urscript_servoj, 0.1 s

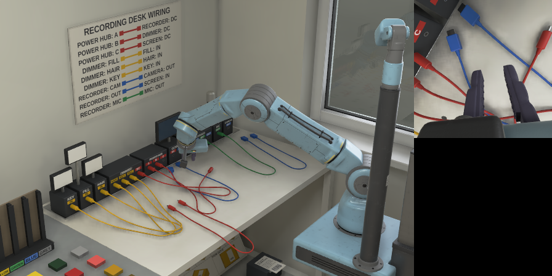R joints -25 54 -23 74 -18 45 49, 736 82 80, 33 -31 -89, -68 -73 0, 24. Torso joints 522. Base. Camera -686 1741 1155, 57 -71 -41, -78 -62 1
servoj([-0.4396, 0.9440, -0.3995, 1.2966, -0.3152, 0.7808, 0.8619])
rq_move(168)
set_torso([0.522])
set_base([0.000, 0.000, 0.0000])

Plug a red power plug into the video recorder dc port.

servoj([-0.4630, 0.9427, -0.4622, 1.3278, -0.2990, 0.8264, 0.9624])
set_base([0.000, 0.000, -0.0002])
